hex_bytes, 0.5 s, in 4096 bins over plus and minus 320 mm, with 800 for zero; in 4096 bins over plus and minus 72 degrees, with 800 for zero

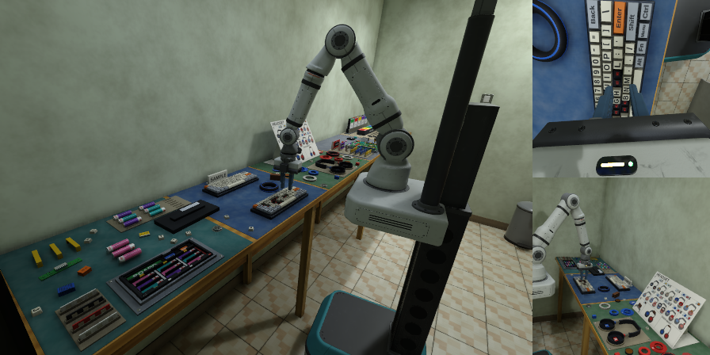R 103 444 1057, 0 100 0, 87 0 -50, 25. Base. Camera 523, 1 36 93, 100 -3 0

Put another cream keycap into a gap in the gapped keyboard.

49F7C97FF7F97FF69BC5F800800800
